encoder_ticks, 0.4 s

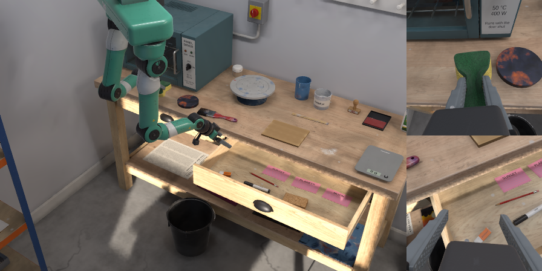R joints -11 -13 99 1 -43 10, 355 -128 930, 67 14 -73, 7 -99 -12, 80. L joints 39 -34 123 1 -41 -1, 216 369 992, 59 46 -66, 61 -79 0, 25. Torso joints 465. Base. Camera -489 -1782 2316, 33 74 -59, 91 -41 -1
1922,1897,3177,2054,1559,2158,80,2489,1661,3450,2063,1583,2032,25,465,0,0,2048

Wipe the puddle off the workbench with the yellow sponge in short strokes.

1928,1897,3178,2061,1559,2149,80,2477,1660,3449,2048,1584,2052,21,465,-27,73,2143
